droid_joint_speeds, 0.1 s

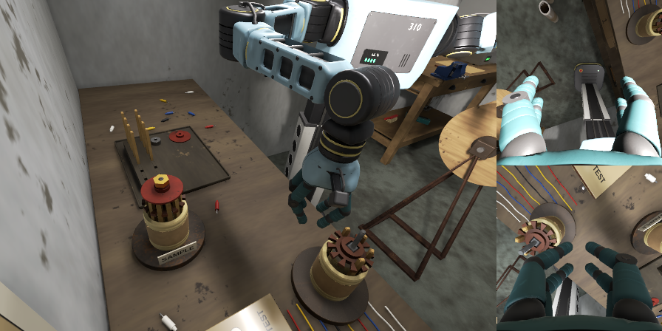R joints 85 51 -86 82 -93 90 -44, 545 -294 1061, 1 0 -100, -24 -97 0, 17, tips 19 -17 131, 19 17 131, -19 17 131, -19 -17 131. L joints 122 43 -95 104 -63 101 -27, 421 150 1259, 0 0 -100, 0 -100 0, 112, tips 19 66 131, 19 -66 131, -19 -66 131, -19 66 131. Torso joints 808. Base. Camera 819 -469 1390, -76 13 -63, 7 99 11

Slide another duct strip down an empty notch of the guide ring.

[-0.08, 0.77, 0.02, 0.55, 0.02, -0.06, 0.05, 0.85, 0.000, 0.000, 0.000, 0.000, 0.000, 0.000, 0.000, 0.000, 0.000, 0.000, 0.000, 0.000, 0.00, -0.01, 0.00, 0.00, 0.00, 0.00, 0.00, 0.00, 0.000, 0.000, 0.000, 0.000, 0.000, 0.000, 0.000, 0.000, 0.000, 0.000, 0.000, 0.000, 0.000, 0.000, 0.000, 0.00]
